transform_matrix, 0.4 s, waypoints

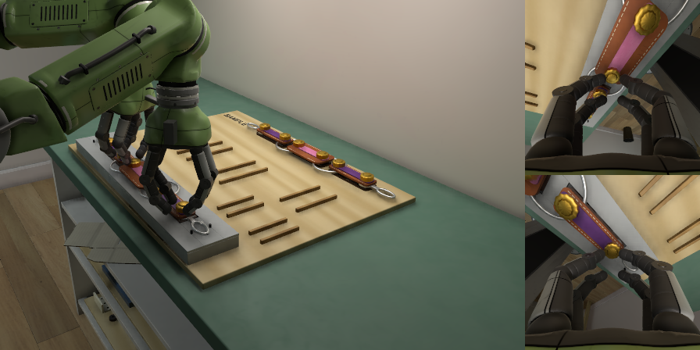R 296 -176 71, -8 -9 -99, 74 -67 0, 18, tips 19 -18 146, 18 17 146, -18 16 146, -18 -16 146. L 303 50 73, -9 19 -98, -90 -44 0, 18, tips 18 17 147, 18 -17 146, -18 -16 147, -18 16 147. Base. Camera -7 -791 442, 54 72 -43, 81 -59 2
right matrix: 0.664 0.743 -0.080 0.296 0.737 -0.669 -0.092 -0.176 -0.122 0.002 -0.993 0.071; gripper: 0.018; thumb: 0.019 -0.018 0.146; index: 0.018 0.017 0.146; middle: -0.018 0.016 0.146; ring: -0.018 -0.016 0.146
left matrix: 0.432 -0.897 -0.093 0.303 -0.877 -0.442 0.187 0.050 -0.209 0.000 -0.978 0.073; gripper: 0.018; thumb: 0.018 0.017 0.147; index: 0.018 -0.017 0.146; middle: -0.018 -0.016 0.147; ring: -0.018 0.016 0.147
base: 0.000 0.000 0.000

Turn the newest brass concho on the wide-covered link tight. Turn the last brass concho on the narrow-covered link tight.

right matrix: 0.549 0.833 -0.066 0.298 0.827 -0.553 -0.102 -0.176 -0.122 0.001 -0.993 0.073; gripper: 0.020; index: 0.018 0.018 0.146; middle: -0.018 0.016 0.147; ring: -0.018 -0.017 0.146
left matrix: 0.555 -0.823 -0.119 0.300 -0.806 -0.568 0.168 0.049 -0.206 0.003 -0.979 0.074; gripper: 0.019; thumb: 0.018 0.018 0.147; index: 0.018 -0.018 0.147; middle: -0.018 -0.017 0.147; ring: -0.018 0.018 0.146
